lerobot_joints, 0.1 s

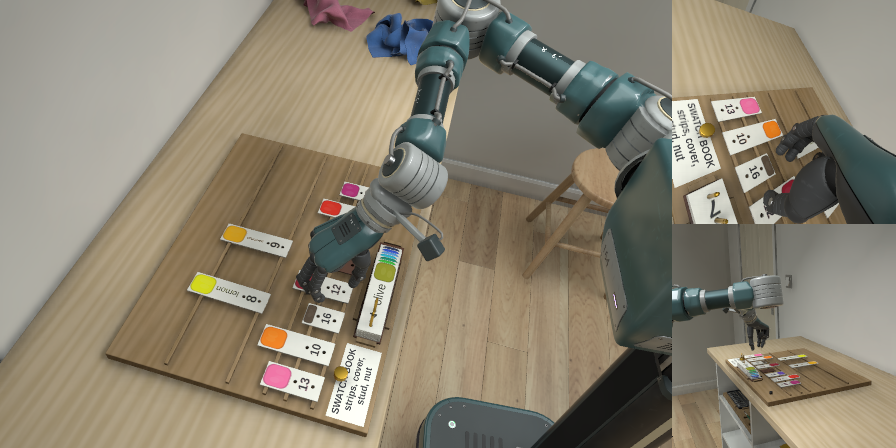R joints 99 36 -106 122 57 -60 66, 473 20 110, -1 -2 -100, 85 52 -2, 43, tips 15 18 125, 24 75 125, 7 76 125, -10 40 64, -22 40 58. Torso joints 698. Base. Camera 442 506 815, 6 -65 -75, -98 -17 7
{"j1.pos": 98.9, "j2.pos": 36.0, "j3.pos": -105.7, "j4.pos": 122.1, "j5.pos": 56.7, "j6.pos": -59.6, "j7.pos": 66.2, "grip.pos": 45, "thumb_x.pos": 15.3, "thumb_y.pos": 17.7, "thumb_z.pos": 124.6, "index_x.pos": 23.6, "index_y.pos": 75.3, "index_z.pos": 125.2, "middle_x.pos": 6.5, "middle_y.pos": 75.7, "middle_z.pos": 125.4, "ring_x.pos": -9.9, "ring_y.pos": 40.3, "ring_z.pos": 64.0, "little_x.pos": -21.8, "little_y.pos": 40.1, "little_z.pos": 57.5, "t1.pos": 697.9, "forward.pos": 0.0, "left.pos": 0.0, "turn_left.pos": 0.0}

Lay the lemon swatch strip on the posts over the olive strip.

{"j1.pos": 98.9, "j2.pos": 35.9, "j3.pos": -109.1, "j4.pos": 109.3, "j5.pos": 70.4, "j6.pos": -42.9, "j7.pos": 35.9, "grip.pos": 45, "thumb_x.pos": 15.3, "thumb_y.pos": 17.6, "thumb_z.pos": 124.6, "index_x.pos": 23.6, "index_y.pos": 75.4, "index_z.pos": 125.2, "middle_x.pos": 6.6, "middle_y.pos": 75.8, "middle_z.pos": 125.4, "ring_x.pos": -9.9, "ring_y.pos": 40.3, "ring_z.pos": 66.0, "little_x.pos": -21.7, "little_y.pos": 40.2, "little_z.pos": 57.7, "t1.pos": 697.8, "forward.pos": 0.0, "left.pos": 0.1, "turn_left.pos": 0.0}
